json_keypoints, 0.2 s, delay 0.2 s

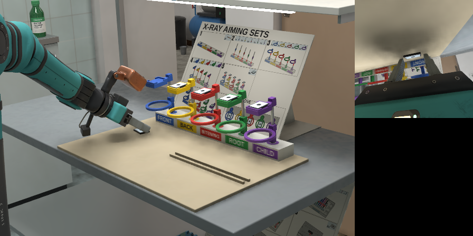R 521 540 26, 78 15 -60, -19 98 0, 51. Camera 92 -961 545, 32 90 -31, 94 -35 -4
{"arm": {"points": [427.3, 521.7, 98.4, 528.2, 505.4, 26.3, 514.6, 574.7, 26.2]}}

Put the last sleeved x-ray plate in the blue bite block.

{"arm": {"points": [426.7, 521.1, 96.8, 525.7, 514.1, 24.6, 515.8, 564.8, 24.6]}}
